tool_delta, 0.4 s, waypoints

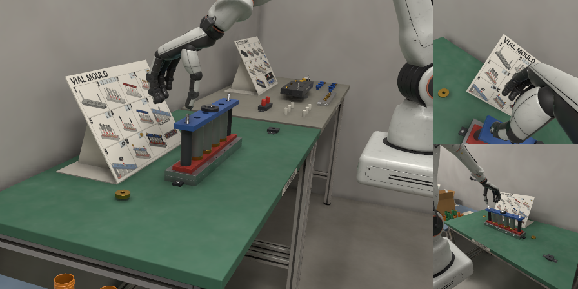R -97 259 1207, -4 100 0, -92 -4 39, 68, tips 21 22 177, 30 111 178, 6 112 178, -17 112 173, -39 115 155. Base. Camera 480, 2 30 95, 100 -5 0

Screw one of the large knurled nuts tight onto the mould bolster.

R609520596503499503501t500500500i500500500m500500500r500500500l501500500 B500500500
